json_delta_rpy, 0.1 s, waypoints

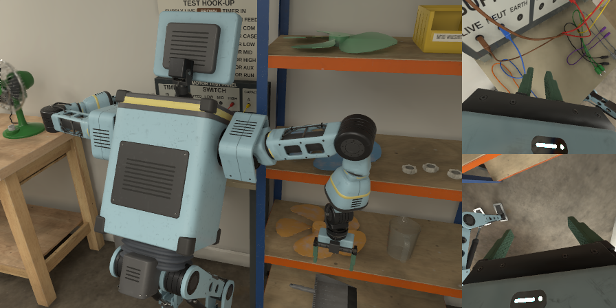R 103 -545 713, 0 -1 -100, 0 -100 1, 110. L 466 327 964, 48 -46 -75, -68 -73 1, 24. Base. Camera -915 -597 1611, 83 34 -44, 37 -93 -3

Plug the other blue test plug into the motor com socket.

{"right": {"position": {"x": 0.2, "y": -0.1, "z": 0.0}, "rotation": {"roll": 0.1, "pitch": 0.0, "yaw": -0.2}}, "left": {"position": {"x": -7.9, "y": 0.6, "z": -4.8}, "rotation": {"roll": 0.2, "pitch": 0.1, "yaw": -9.3}}, "base": {"forward": 0.4, "left": 0.0, "turn_left": 0.0}}
